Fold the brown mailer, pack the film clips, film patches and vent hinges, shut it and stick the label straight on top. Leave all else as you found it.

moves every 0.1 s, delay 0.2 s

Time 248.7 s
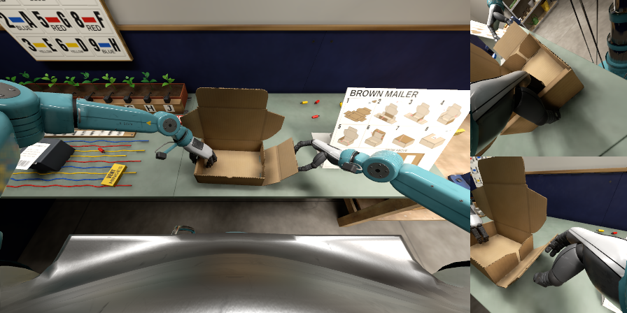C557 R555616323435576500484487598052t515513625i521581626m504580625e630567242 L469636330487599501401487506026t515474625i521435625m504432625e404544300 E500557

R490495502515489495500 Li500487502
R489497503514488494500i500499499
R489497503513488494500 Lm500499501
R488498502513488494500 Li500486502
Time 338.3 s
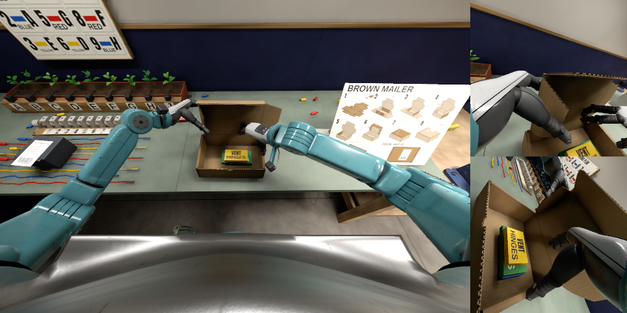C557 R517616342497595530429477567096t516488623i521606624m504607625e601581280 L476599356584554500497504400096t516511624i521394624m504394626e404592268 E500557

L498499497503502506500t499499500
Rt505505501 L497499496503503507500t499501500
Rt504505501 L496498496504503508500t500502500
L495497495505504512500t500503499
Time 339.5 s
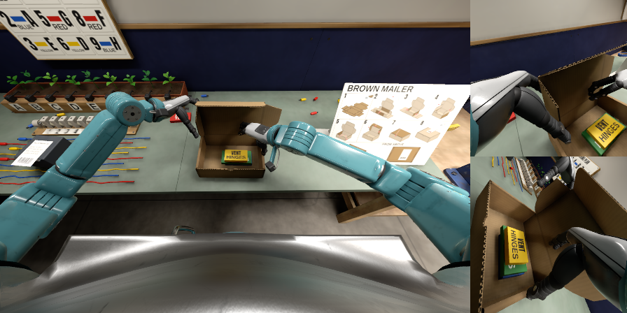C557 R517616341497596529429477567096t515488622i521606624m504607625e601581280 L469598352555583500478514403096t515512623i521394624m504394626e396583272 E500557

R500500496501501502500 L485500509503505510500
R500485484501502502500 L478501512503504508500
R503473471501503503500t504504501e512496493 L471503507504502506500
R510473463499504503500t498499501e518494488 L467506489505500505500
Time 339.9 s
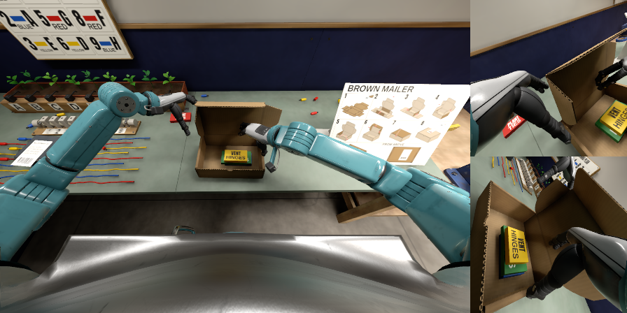C557 R517613338497596529430477568096t519491623i521606624m504607625e602581279 L462598355543590500470515406096t515512623i521394624m504394626e394579274 E500557

R522481466497507505500t496497500e524493480 L469509471506500505500
R537490480494512508500t496496499e533488472 L479508459509502505500
R549496493491516510500 L493506454512505506500
R554498499490517511500 L506503451514508508500
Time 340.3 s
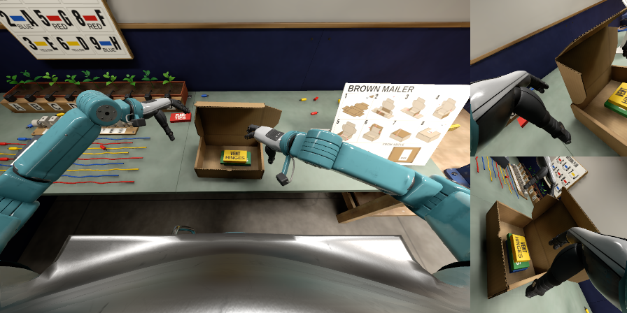C557 R524605326493596527437475573096t517490623i521606624m504607625e609579274 L450601348537592507468520408096t515512623i521394624m504394626e387577266 E500557

R553498504490516511500 L515502453514510509500
R547497513489516509500 L523502458514512510500
R539497527488514507500 L530502471512512511500
R526495542488511504500 L539503490508511514500
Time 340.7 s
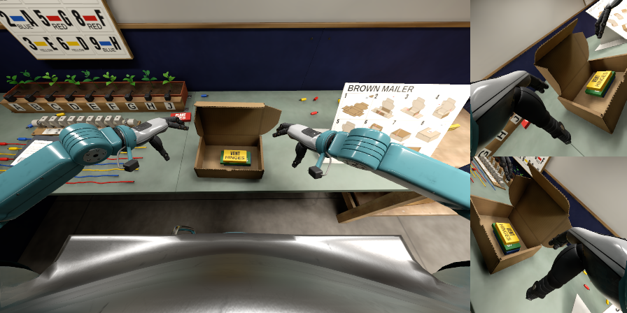C557 R545604326483597516461478589096t515488622i521606624m504607625e624569261 L453602329528593523454534418096t515512623i521394624m504394626e377572248 E500557

R515495551489507501500 L545504508504510515500
R508494554490504501500 L547506519502509515500
R504495553491502501500 L539511525501507513500
R499495552493499502500 L524518531501504508500
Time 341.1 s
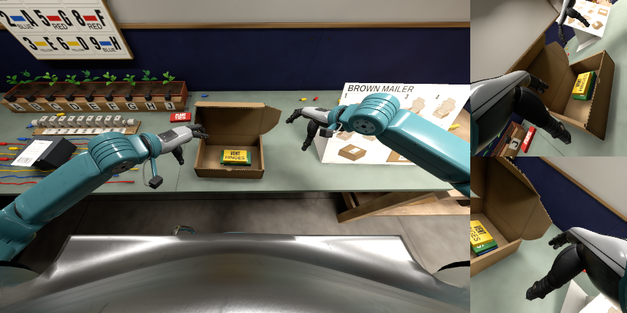C557 R555602346479598500475495597096t515488622i521606624m504607625e621566270 L472604327511595530433529431096t515512623i521394624m504394626e391585259 E500557

R495495552495496503500 L510520530
R493496553496495503500 L502513518500501500500
R493497545497496503500
R496498524499498501500
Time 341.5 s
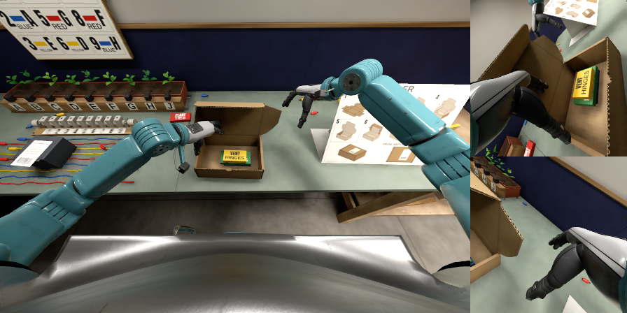C557 R553600368475596489471503596096t515488622i521606624m504607625e607565288 L478611338505595530429524434096t515512623i521394624m504394626e400588269 E500557

R500500507500499500500
hold
hold
hold
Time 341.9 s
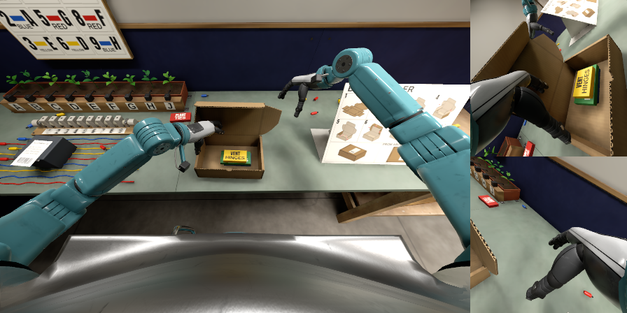C557 R552599375474596487468505595096t515488622i521606624m504607625e601564293 L478611338505595530429525435096t515512623i521394624m504394626e400588269 E500557

hold
R500500499 L499500501
hold
hold
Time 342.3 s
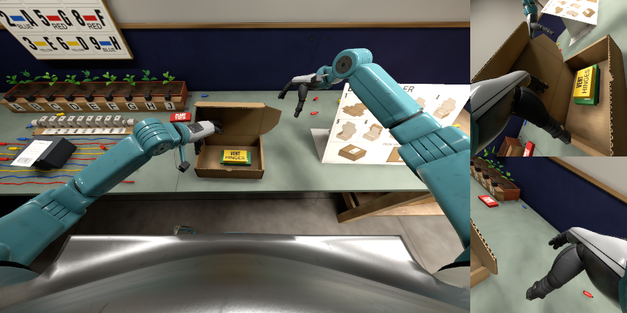C557 R552599374474596487468504595096t515488622i521606624m504607625e601564293 L478611338505595530429525435096t515512623i521394624m504394626e400588269 E500557

hold
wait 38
R490501501t500512502i500491501m500493500 L498505505
R480501502i500485501m500488500 L497509509
R475502503t500510501m500487500e489499507 L498510508
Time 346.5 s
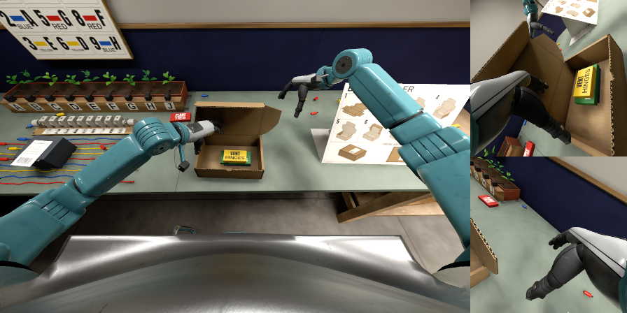C557 R552599374474596487468504595096t515488623i521605624m504607625e601564293 L478611339505595530429525435096t515512623i521394624m504394626e400588269 E500557

R476502503t500506500i500495500m500494500 L499509503
R477501502500501500500t500502500m500499500 L500510501
R476501501t500507500i500496500m500498500 L500509501
R476502502t500502500i500499500m500497500 L500507500
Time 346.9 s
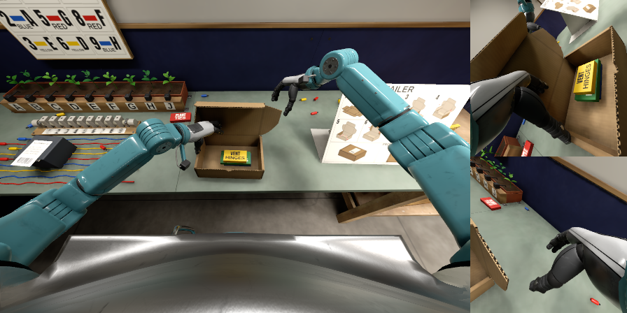C557 R542600375474596487468505595077t515501624i521591625m504594625e596564296 L477615341505595530429525435096t515512623i521394624m504394626e401589268 E500557

R478502501
R490499489501500501500 L499506501
R502496475502500502500
R506495467505501505500 Lt502498501
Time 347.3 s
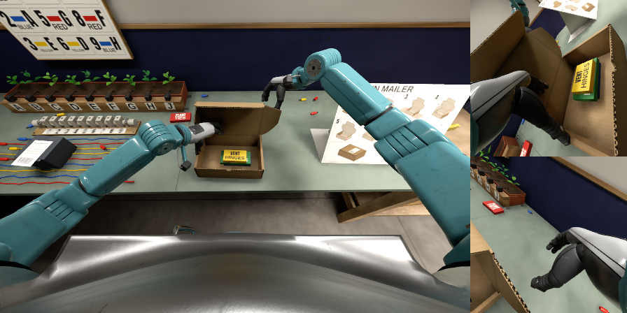C557 R533600375474596487469504595072t516504624i521590625m504591625e593565297 L477616342505595530428524434096t514513623i521394624m504394626e401589269 E500557

R501495466507501509500 Lt502498501
R493495467508500511500 Lt503498501
R486496471508500510500t500498500
R489498482504500507500 Lt505498501m498498499
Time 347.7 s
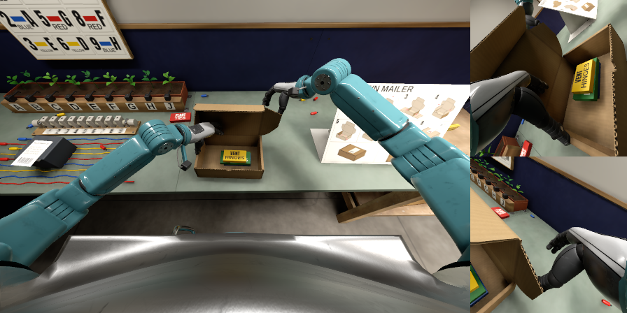C557 R533598362465594496470493595071t514505624i521590625m504591625e605571286 L477616342505595530428524435096t513513623i521394624m505395626e401589269 E500557

R494500494501500503500t503496500 Lt506497501m498497499
Rt504495500 Lt507497501
Lm497496499
Rt505495500 Lt508496502
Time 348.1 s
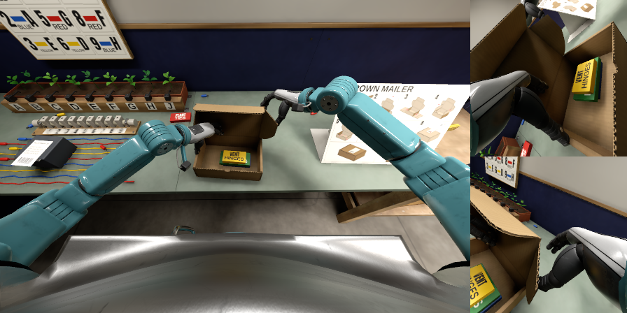C557 R530597356458591502471485595071t512505624i521590625m504591625e607574282 L477616342504595530428524435096t512513622i521394624m506395625e401589269 E500557

Rt505495500
Rt506495500 Lt509496502m496496499
R499501499t503502500i500496500m500496500
R497502495499502503500t502509500i500490500m500490500 Lt510496502m496496500
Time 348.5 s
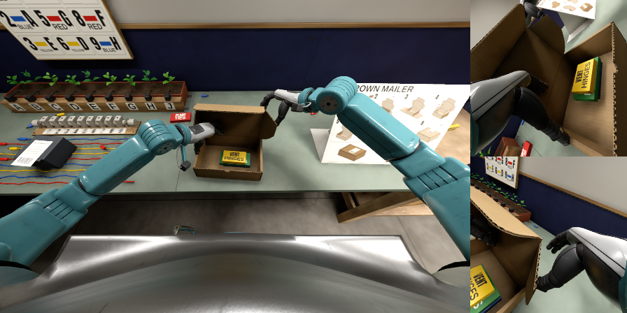C557 R530597356458591502471485595072t514504624i521590625m504591625e607574282 L477616342504595530427523435096t513513623i521394624m505395625e401589269 E500557

R495503492498503506500t501511500i500488500m500488500
R492503492498503507500t502511500i500488500m500488500 Lt510496502m496496500
R491502495498503507500t502511500i500488500m500488500 Lt510496502m497496499
R491502496498503507500t502510500i500488500m500488500 Lt511496502
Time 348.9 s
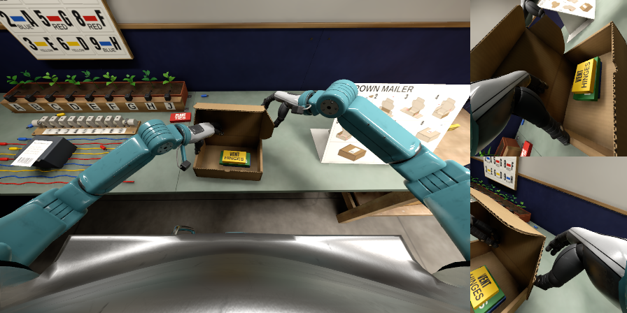C557 R528597353453588501474485595053t513512624i521580625m504581625e608576279 L477616342504595530427523435096t513513623i521394624m504394626e400589269 E500557

R491503497498503507500t502510500i500488500m500488500e499505496
R491503498498504506500t502510500i500489500m500488500
R490503499497504507500t503511500i500501499m500495500
R490503501497504510500i500499499 Lt511495501m498497499
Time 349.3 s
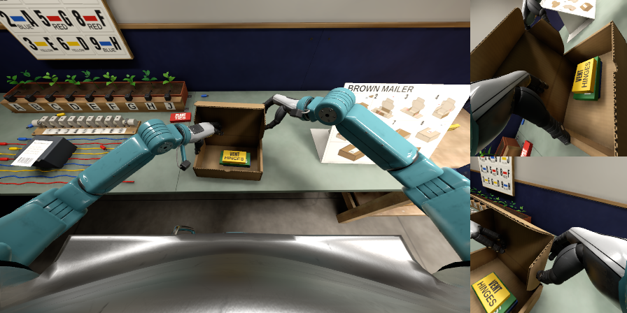C557 R525598351445583502480485597031t513521625i521568626m504566625e608578277 L477616342504595530427523435096t514513623i521394624m503393625e400588269 E500557

R491504502496504513500t503504498i500493498
R492504504496504513500t503507498i500488498m501497499 Lm499497499
R493504504496505513500t503509497i500487497m501495498 Lt512495502
R493504504496504513500t503510497m500497498 Lt512494502m499496500
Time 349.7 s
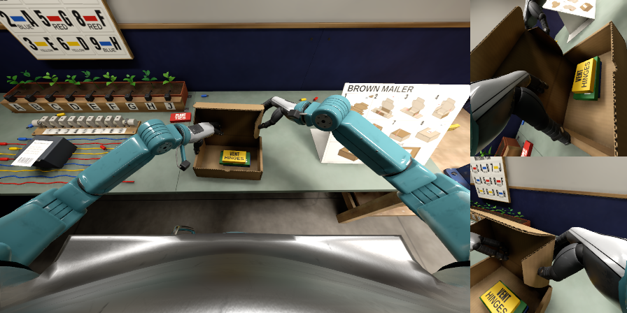C557 R522598352433574502488487598023t513527624i521566625m504563625e606582275 L476616342504595530427523436096t514513622i521394624m503394625e400588269 E500557

R494504504496504512500t502511497m500497499
R494503505496503509500t502509498
R494503504496502507500i499493499m500498500
R495502504497502506500m500498500 Lt511494502m499496499
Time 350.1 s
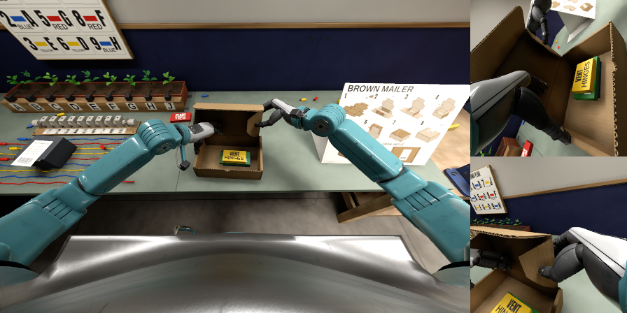C557 R520599353422562502496491600012t514532622i521560624m504559624e604585273 L476616342504595530427524436096t515513623i521394624m504394626e400588269 E500557

R496502504498502505500t502505499i500493499m500498500 Lt511494502
R496502504498501504500t502506499i500493498m500497500 Lm500496499
R497502504498501504500t501506499
R497502503t501506499m500498500 Lm500496499
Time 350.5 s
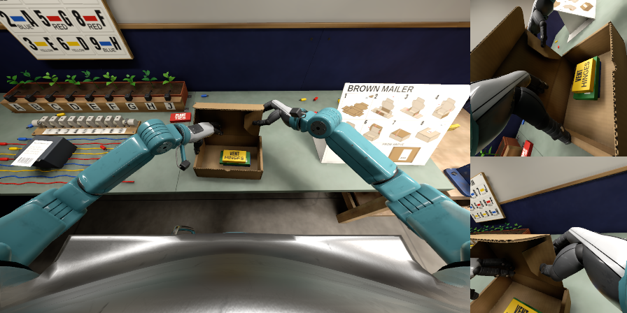C557 R519599354417556502499495600007t514535622i521557624m504557624e603586272 L476616342504595530427523435096t515513623i521394624m503394625e400588269 E500557

Ri500494499m500498500
hold
R498501501499500500500t501503500i500495499
Rt500501500i500496499
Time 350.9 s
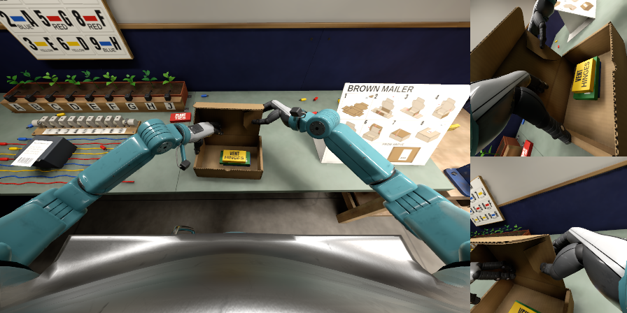C557 R518599355415553502501496600003t514537622i521555624m504555624e602587272 L476616342504595530428523435096t516512623i521394624m504393625e400588269 E500557

Rt500499501i500498500
Ri500499500
Rt500501500m500500501 Lt510494502
Rt500501499i500500499m500501500 Lm500497500
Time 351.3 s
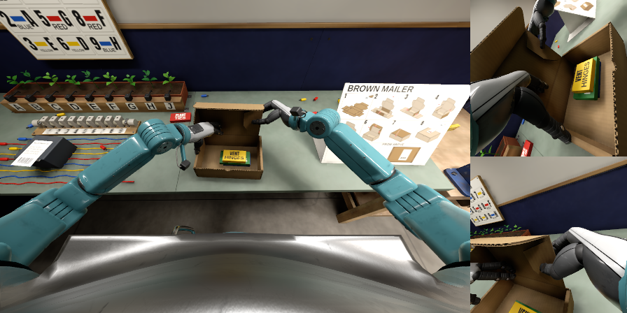C557 R518599355415553502501497600005t513535624i521555625m504555624e602587272 L476616342504595530428523435096t516512623i521394624m504393625e401588269 E500557

Rt501501499i500501500m500502500
Rt501499499i500502499m500502499 Lm500498500
Rt501499500i500502500m500503500
R499501501t501493500i500510499m500510500 Lm499499499
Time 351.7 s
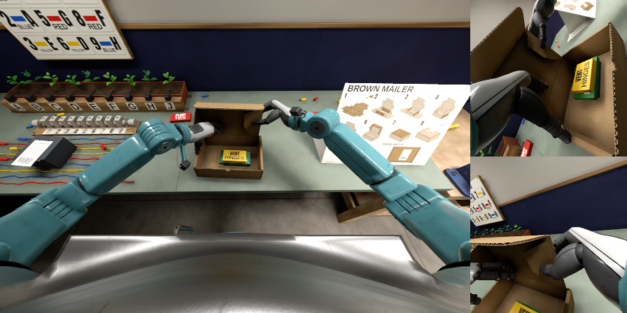C557 R518599355415553502501497600008t513533623i521557625m504556625e602587272 L476616342504595530428523435096t516512623i521394624m504392625e401588269 E500557

Rt502485501i500517500m500515501
Rt502478500i499522499m500518500 Lt509495502m500501500
Rt502473499i500519500m500518500 Lm500502501
Rt502471497i500516500m500518500
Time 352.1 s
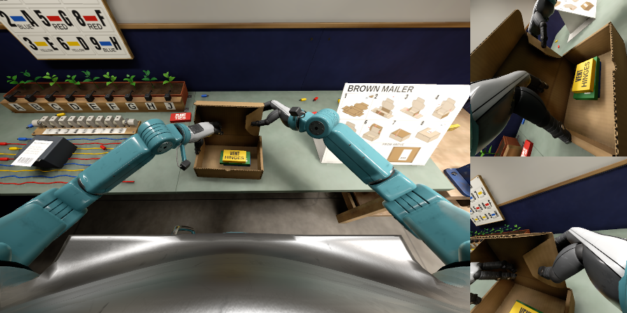C557 R518599355415553502500497600033t514522624i521570625m504569625e602587273 L476616342504595530428523435096t516512623i521394624m504391625e401588269 E500557

Rt502471496i500515501m500518501
Rt504474494i500516500m500518500 Lt508494502
Rt501488498i500516499m500517500
Rt498503502
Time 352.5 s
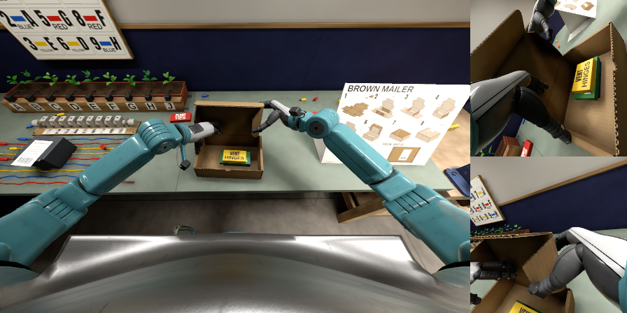C557 R518599355415553502500497600091t517486621i521593626m504592626e602587273 L476616342504595530428523435096t516512623i521394624m504393626e401588269 E500557

Rt497509504
Rt497510504 Lt508494502
Rt498508503
Rt498507502
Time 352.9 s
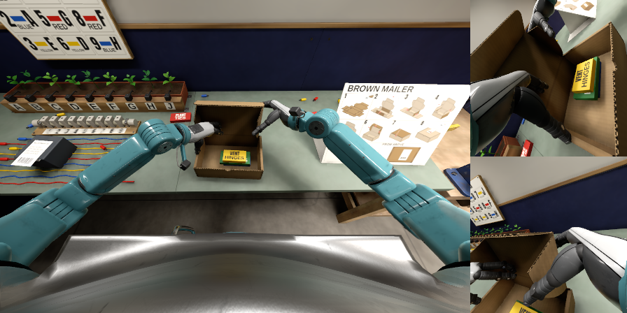C557 R518599355415553502500497600096t516482621i521606624m504606625e602587273 L476616342504595530428523435096t516512623i521394624m504393626e401589269 E500557

R501500500501499498500
R501500498502499496500 Lt507494502
R502499497503498495500
R502499497503498495500
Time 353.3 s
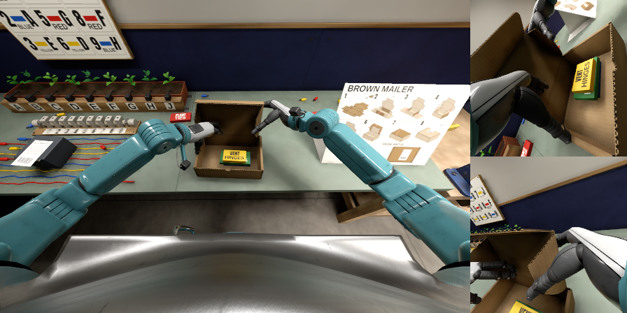C557 R518599355416555502500496600096t515489623i521606624m504606625e602587273 L476616342504595530428523435096t516512623i521394624m504393626e401589269 E500557

R503498497503498494500
R504498496503497492500t499500500
R505497495504495488500t499499500
R505497495505495485500t501497499 Lt507495502
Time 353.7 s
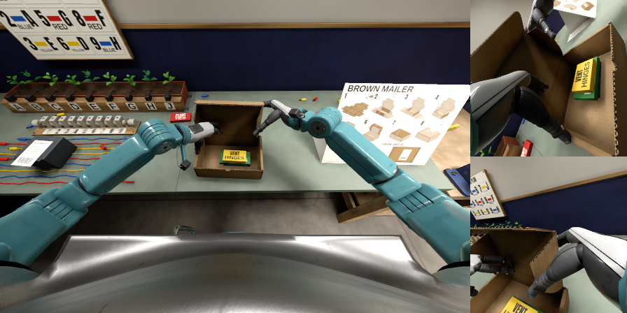C557 R519599353421562502496492600096t514491624i521606624m504606625e604585273 L476616342504595530428523435096t516512623i521394624m504393626e401589269 E500557

R505498496505495486500
R505498498503496489500
R505499498502496491500
R506499499503496491500
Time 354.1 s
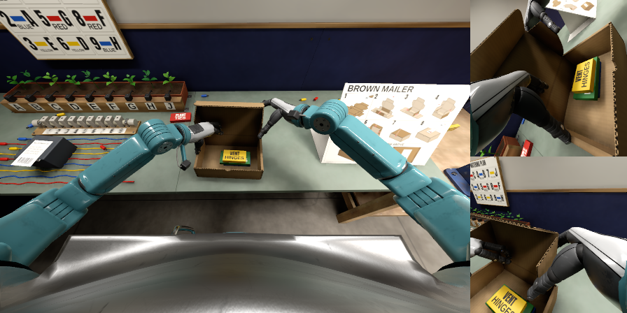C557 R522598351434576502487487598096t514488623i521606624m504606625e607581275 L476616342504595530428523435096t515512623i521394624m504393626e401589269 E500557

R509498500503496490500
R512498503502495489500
R513499506502495489500
R514494509503496490500 L501501495
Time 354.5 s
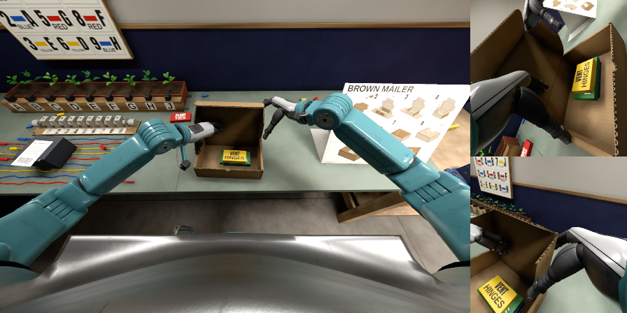C557 R525598351446584502480485597096t515488623i521606624m504606625e608577277 L476616342504595530428523435096t515512623i521394624m504393626e401589269 E500557

R514480512505500491500 L499487482500501498500
R513466511508503492500 L496475469500500497500t506496501
R512454501511505493500 L491477459498496496500t499501500
R510448492512506494500 L488488458494491494500t494504499
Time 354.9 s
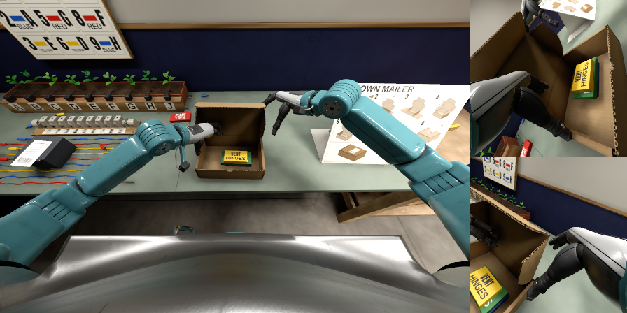C557 R532592354458591506475483595096t515488623i521606624m504606625e610572280 L476612337505595529428524435096t521508625i521394624m504393626e397587266 E500557

R507446488511507494500e507480506 L483496472490485491500t494505499
R496453488507508494500e496481516 L479502487487481488500
R475472489500508492500 L477505495485479486500
R455491490493507491500 L476505497485479486500
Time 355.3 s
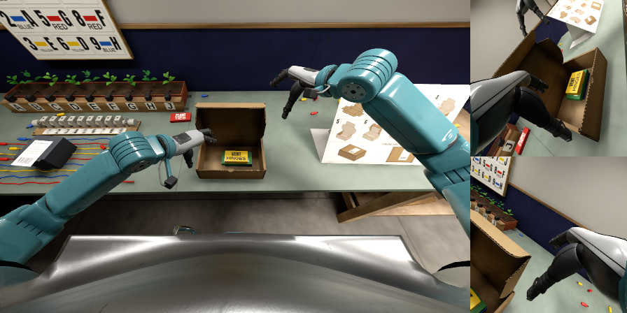C557 R535571352468592524481469593096t515488623i521606624m504606625e612564284 L470607323512597521442524422096t516511623i521394624m504393626e391587256 E500557

R445503491488506491500 L475506498485479486500
R443508492487506492500 L476506498485479487500
R444510492487506492500 L478506500485479487500
R451509493489505493500 L481506507486480488500
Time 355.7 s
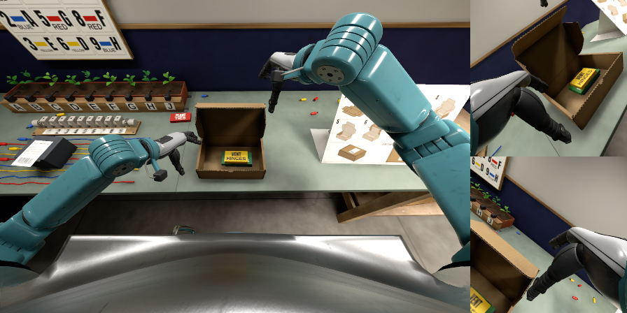C557 R518568348481597516488482598096t515488623i521606624m504606625e589561301 L461610321528596506473513405096t516512623i521394624m504393626e388586247 E500557

R472505496493503496500 L488507525490485491500
R491502499 L501508538494491494500
L520509537497496497500
L528509526
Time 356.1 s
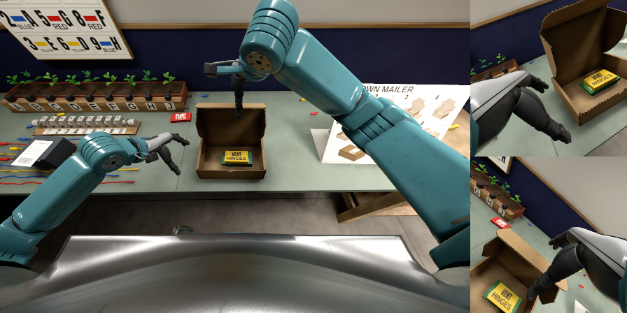C557 R502571345490599504493496600096t515488623i521606624m504606625e573558307 L455612327543590498499498400096t516512623i521394624m504393626e391589251 E500557

L519506512
L506502503
hold
hold
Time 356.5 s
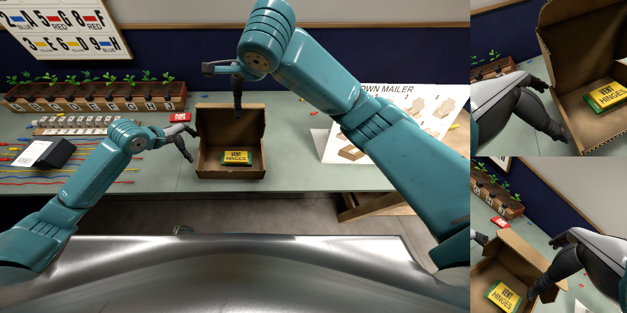C557 R502571345490599504493496600096t515488623i521606624m504606625e572558306 L463615336544590497501496400096t516512623i521394624m504393626e399593258 E500557

hold
hold
hold
hold
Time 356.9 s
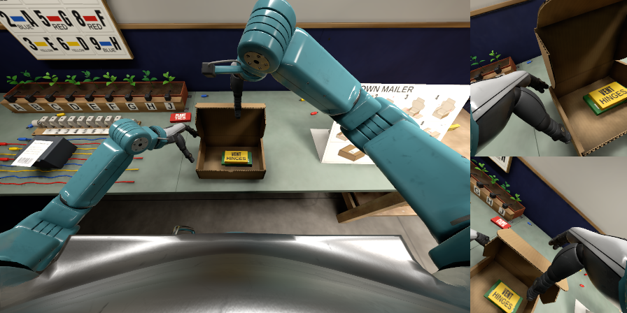C557 R502571345490599504493495600096t515488623i521606624m504606625e572558306 L463615336544590498501497400096t516512623i521394624m504393626e399593258 E500557

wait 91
R502510502500499500500 L504504497500498500500
R503519503499498500500e509508496 L508508494500497500500
R504524503498498500500e510510495 L507510495
R503524503498498500500 L503510498
R501525502 L500510499
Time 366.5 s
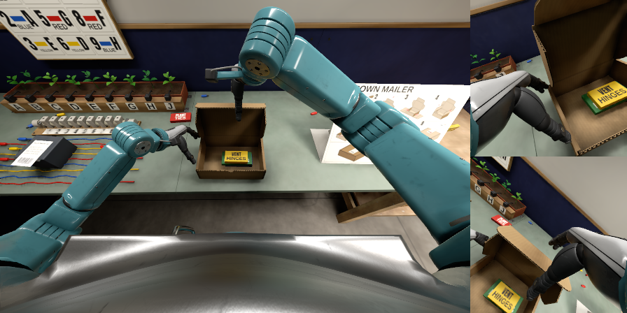C557 R503576346490599503491496600096t515488623i521606624m504606625e575561305 L465617335544590499503497400096t516512623i521394624m504393626e400595256 E500557

R500522499499500500500 L499509500
R500514487498500500500 L499508500
R500505475497500500500 L500507500499499501500
R500502469496500500500 Lt498499500i498501500
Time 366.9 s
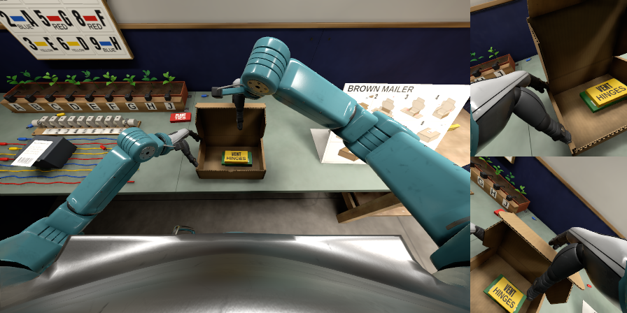C557 R503585346490599500490499600096t515488623i521606624m504606625e577566303 L465620335545589500503498400096t517513623i523394624m504393626e401595255 E500557

R500503469495500500500 Li497500500
R499508470495500500500 Lt497498501
R499512471495500500500e504502498
R499516472495500500500i500498501e509495501 Li497500500
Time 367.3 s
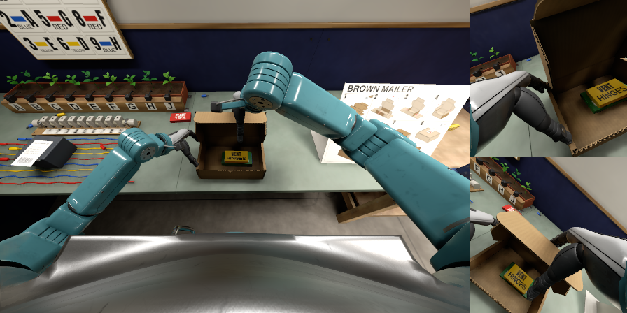C557 R503587332490599495490504599096t515488623i521607624m504606625e577569301 L465620335544590500504498400096t517514622i523395624m504393626e401596255 E500557

R500520476495500500500e510493501 Lt497497500
R500526484494500500500e508501497 Li496500500
R500527492494500500500i500498501 L499507499t497497500
R500519497
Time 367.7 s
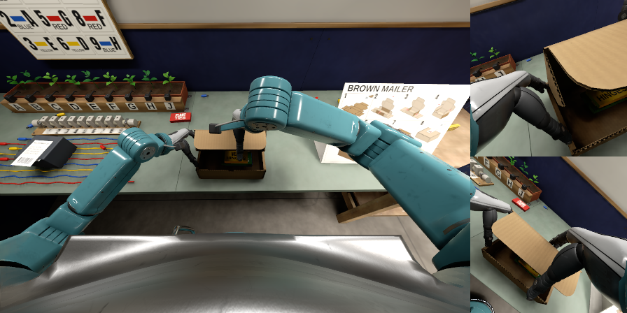C557 R503594321489599489490510599096t515488623i521606624m504607625e580568301 L466619335545590500504498400096t516513623i522394624m504393626e401595255 E500557

hold
R500502501 Lt498496501
Rm500499501 Lt498495501
hold
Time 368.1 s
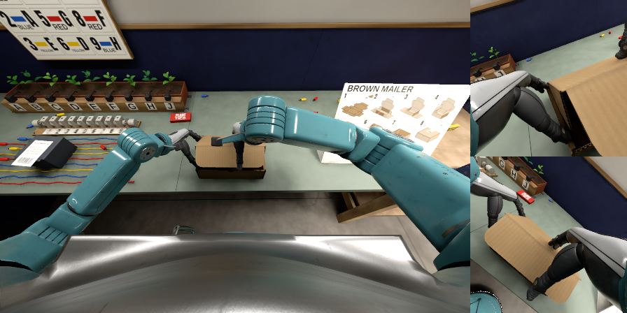C557 R503600320489598485490514599096t515488623i521604625m504607625e581570300 L465620335545590500504498400096t515513622i521394624m504393626e401595255 E500557

hold
Ri500501499m500499500 Lt498495500
hold
Ri499502499
Ri499503499 Lt497495501
